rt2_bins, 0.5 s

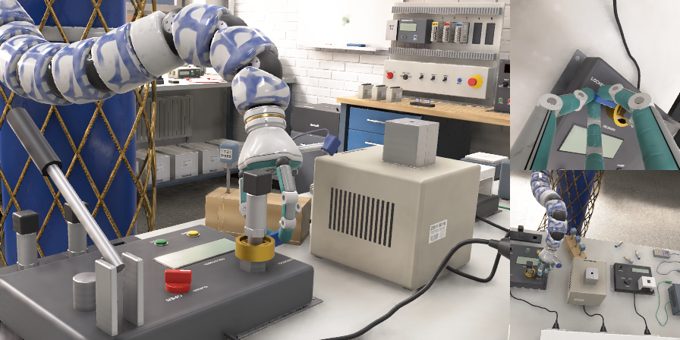R 540 479 93, 46 15 -87, 73 -62 28, 7, tips 0 -10 146, 12 6 147, -10 4 146. Camera 1370 432 375, -97 1 -23, 0 100 3

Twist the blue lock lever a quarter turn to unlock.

0 121 112 128 105 122 199 255 128 130 126 125 127 125 131 127 126
